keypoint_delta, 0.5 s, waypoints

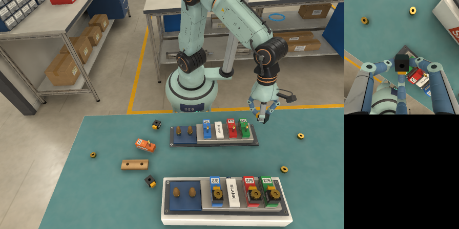R 292 606 495, 10 98 -16, -98 7 -19, 31, tips 0 -23 147, 21 12 146, -20 11 146. Base. Camera 758, -6 76 65, 100 8 0

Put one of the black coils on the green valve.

R472493481464507506496502554t500508497i491492495m510495495 B500500500
